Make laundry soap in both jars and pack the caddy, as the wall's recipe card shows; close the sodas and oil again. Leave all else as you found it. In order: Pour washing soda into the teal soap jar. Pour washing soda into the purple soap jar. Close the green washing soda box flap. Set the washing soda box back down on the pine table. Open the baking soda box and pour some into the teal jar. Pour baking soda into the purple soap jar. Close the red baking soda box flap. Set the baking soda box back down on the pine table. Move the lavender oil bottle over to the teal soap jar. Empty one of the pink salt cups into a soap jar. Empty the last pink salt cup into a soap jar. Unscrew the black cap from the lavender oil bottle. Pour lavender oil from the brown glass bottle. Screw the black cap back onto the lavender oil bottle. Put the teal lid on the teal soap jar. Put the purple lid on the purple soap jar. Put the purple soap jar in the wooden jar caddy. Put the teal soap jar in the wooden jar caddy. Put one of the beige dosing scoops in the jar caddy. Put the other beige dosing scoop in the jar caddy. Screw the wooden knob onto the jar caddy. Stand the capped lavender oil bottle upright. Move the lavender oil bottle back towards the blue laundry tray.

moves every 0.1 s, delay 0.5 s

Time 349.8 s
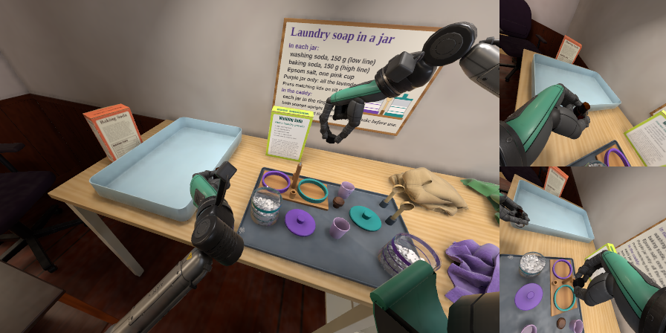C540 R554550345500600501437500578013t515530624i524558626m506559625r490543556l478542551e623535266 L485578336536538585592499461000t516462622i519448623m506453561r490457555l478458551e435599236 E476533

L500499499 B489490423
B489489422
B488489421
B488489421
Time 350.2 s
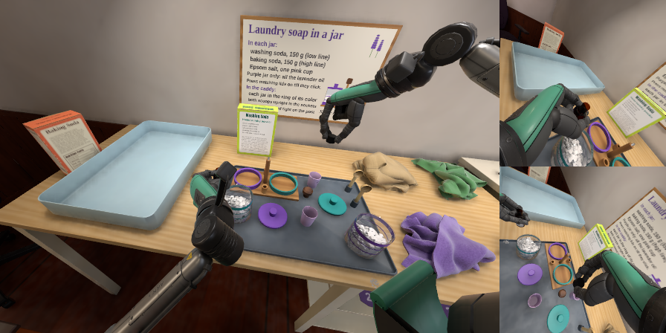C540 R554551345500600500437500578013t515530624i524558626m506559625r490543556l478542551e623535265 L485578336536538585592499461000t516462622i519448623m506453561r490457555l478458551e435599237 E476533

B489489423
B490490427
B490491433
B491492439
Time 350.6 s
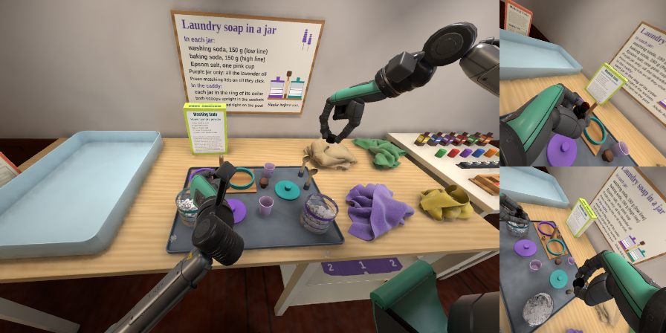C540 R554551345500600501437499578013t515530624i524558626m506559625r490543556l478542551e624535264 L485578336536538585592499461000t517462621i519448623m506453561r490457555l478458551e435599237 E476533

B493492446
B494493454
Ri497490496m500496498 B495495464
Lt503472485 B496496474
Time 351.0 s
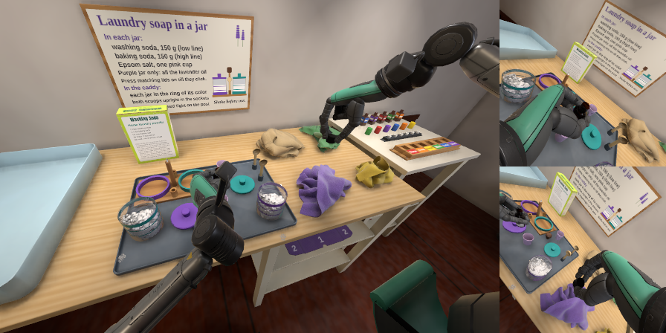C540 R554551345500600501437499578013t515530624i524558626m506559625r490543556l478542551e623535265 L485578336536538585592500461000t517462621i519448623m506453561r490457555l478458551e435599237 E476533

Rt501511497i498492497m500497499 B498498485
Rt501509498i499494498m500498499
hold
hold
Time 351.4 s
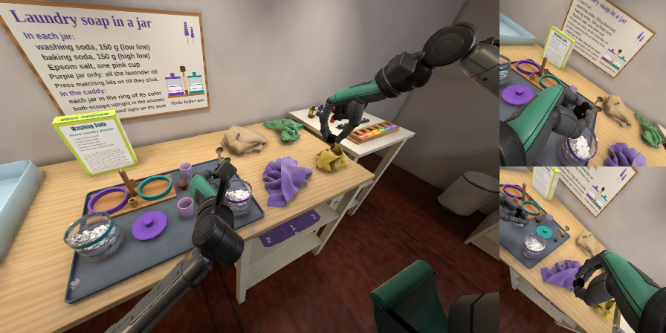C540 R554551345500600501437499578013t515530624i524558626m506559625r490543556l478542551e622535267 L485578336536538585592500461000t517462621i519448623m506453561r490457555l478458551e434599236 E476533

hold
hold
hold
hold
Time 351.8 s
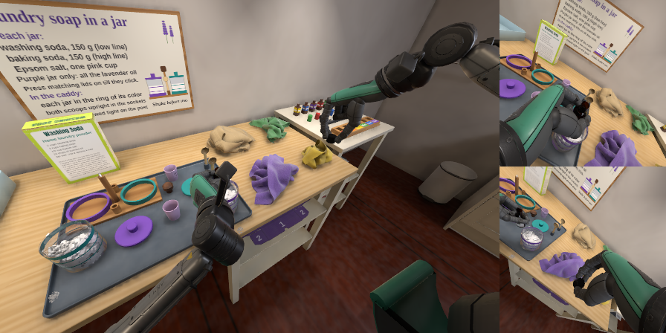C540 R554550345500600501437499578014t515529624i523558626m506559625r490543556l478542551e621535269 L485577336536538585592500461000t519462621i519448623m506453561r490457555l478458551e434599236 E476533

hold
B499499499
B493495497
B485489493
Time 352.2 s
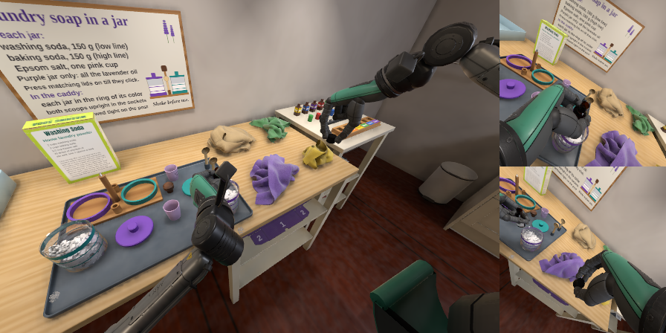C540 R554551345500600501437499578014t515529624i523558626m506559625r490543556l478542551e621535269 L485577336536538585592499461000t519462621i519448623m506453561r490457555l478458551e434599236 E476533

B476483490
B469479487
B464476485
B464476484
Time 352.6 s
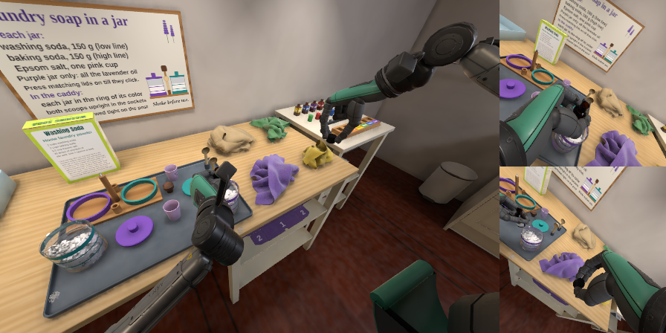C540 R554550345500600500437500578014t515529624i523558626m506559625r490543556l478542551e623535268 L485578336536538585592499461000t519462621i519448623m506453561r490457555l478458551e435599235 E476533

B468478486
B474482488
B482487492
B491494496
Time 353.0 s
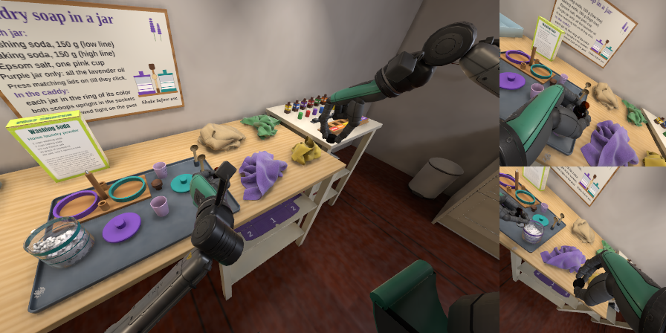C540 R554551345500600500437500578014t515529624i523558626m506559625r490543556l478542551e624535266 L485578336536538585592499461000t519462621i519448623m506453561r490457555l478458551e436599234 E476533

hold
hold
hold
hold
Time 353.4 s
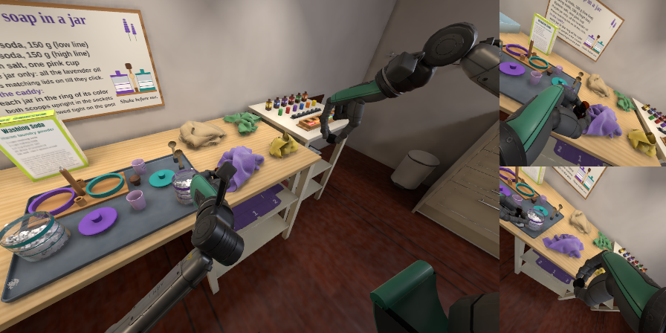C540 R554551345499600501437499578014t515529624i523558626m506559625r490543556l478542551e621535268 L485577336536538585592500461000t519462621i519448623m506453561r490457555l478458551e434599236 E476533

hold
hold
hold
hold
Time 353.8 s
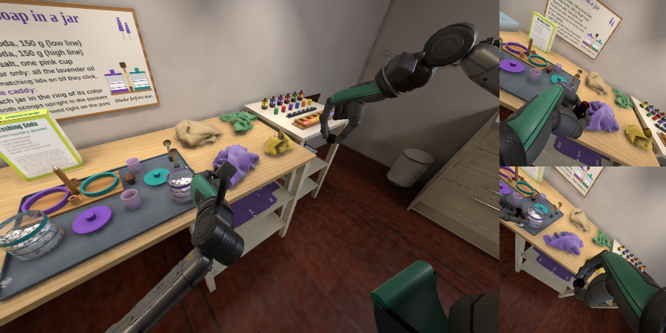C540 R554550345500600501437500578014t515529624i523558626m506559625r490543556l478542551e622535268 L485578336536538585592499462000t519462621i519448623m506453561r490457555l478458551e435599235 E476533

E504500
E523500
Rt500510498 E554499
E588498
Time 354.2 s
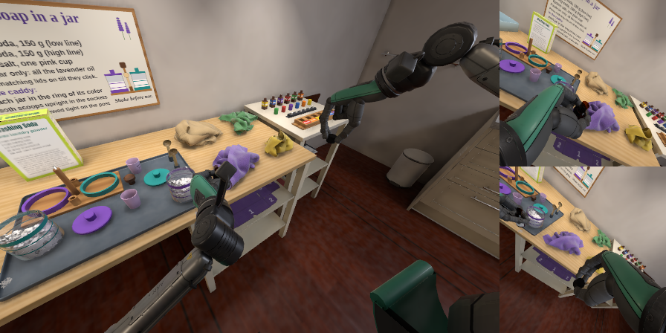C540 R554550345500600501437499578014t515529624i523558626m506559625r490543556l478542551e621535269 L485577336536538585592500461000t519462621i519448623m506453561r490457555l478458551e434599236 E476533

E613498
E622497
E612497
E586498
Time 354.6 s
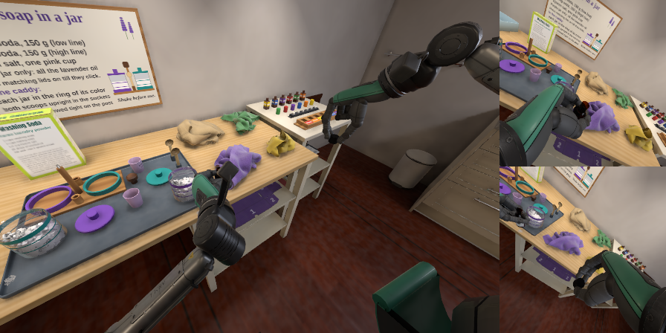C540 R560550342500600501441499581014t515529624i523558626m506559625r490543556l478542551e623535262 L491577336540538584590499457000t519462621i519448623m506453561r490457555l478458551e434599239 E479533

hold
hold
hold
hold
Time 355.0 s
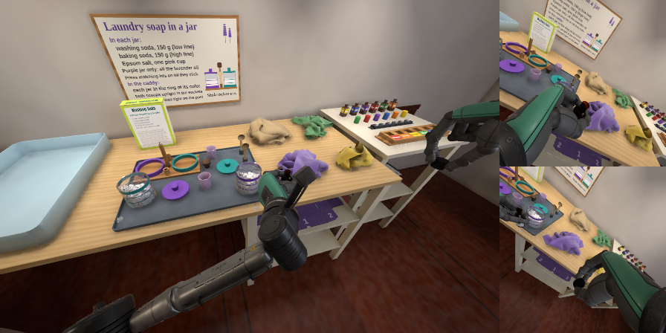C540 R605550303500600501484499599014t514529625i523558626m506560625r490543556l478542551e626535203 L540578329573538557562499421000t519462621i519448623m506453561r490457555l478458551e447599266 E505532

Lt501473486
hold
Rt502509497
B500501499
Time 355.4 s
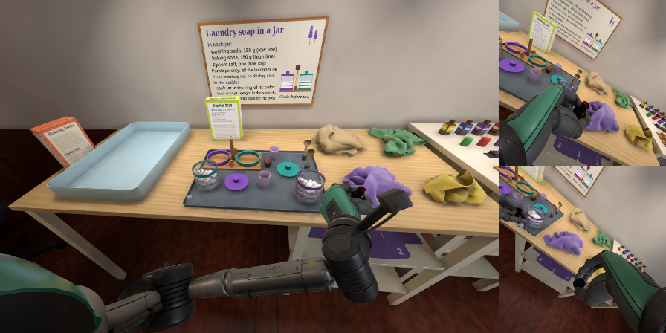C539 R620551277500600501506499600014t514530625i523558626m506560625r490543556l478542551e618535175 L563578317584538539542499409000t519462621i519448623m506453561r490457555l478458551e457599277 E519532

B499506495
B499511491
B499510491
hold
hold
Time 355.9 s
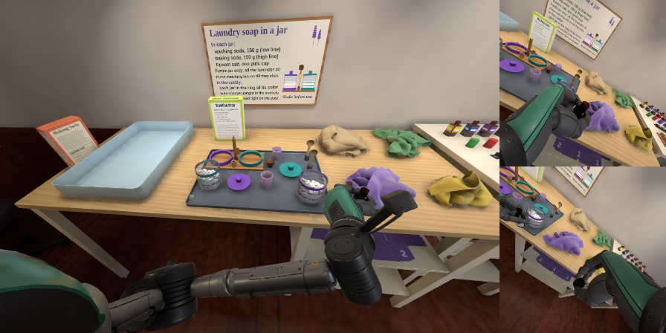C539 R620551277500600501507499600014t514529624i523558626m506560625r490543556l478542551e617535175 L563578317584538538542499409000t519462621i519448623m506453561r490457555l478458551e457599278 E519532

hold
hold
hold
hold
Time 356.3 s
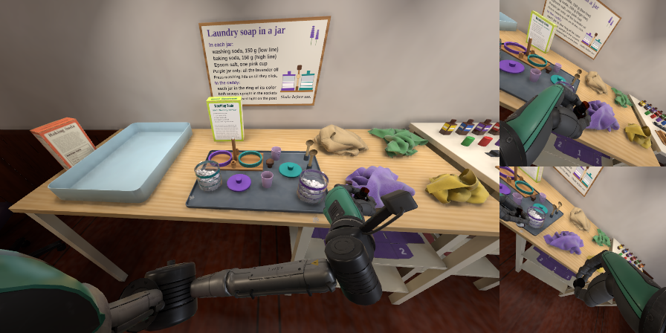C539 R620550277501600500507499600014t514529624i523558626m506560625r490543556l478542551e619535175 L563578317584537538542499409000t519462621i519448623m506453561r490457555l478458551e459599277 E519532

hold
hold
hold
Rt503509498 L497500508500505501500
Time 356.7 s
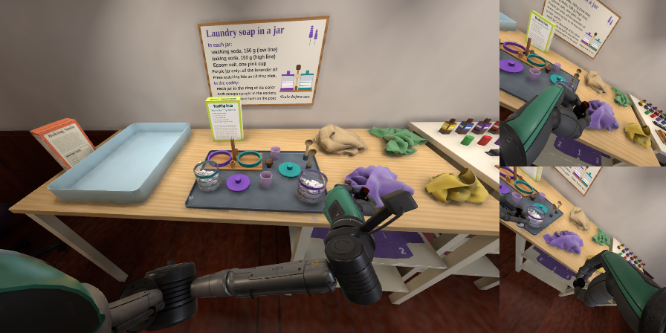C539 R620551277500600501507499600014t514529624i523558626m506560625r490543556l478542551e617535175 L563578317584538538542499409000t519462621i519448623m506453561r490457555l478458551e457599278 E519532

L493500517500510503500
L488499531500518505500
L484499542500526506500e451475535
L482498547500529507500e447463540
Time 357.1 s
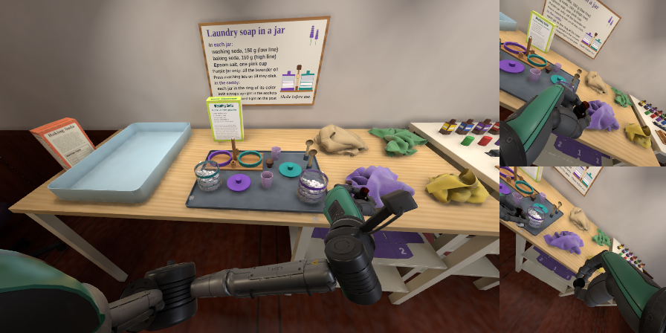C539 R620551277500600501507499600014t514529624i523558626m506560625r490543556l478542551e617535175 L563578317584538538542499409000t519462621i519448623m506453561r490457555l478458551e457599278 E519532

L481497548501529507500e454455539
L482499545501527506500
L484501541500524505500
L486503538500521505500e490462522
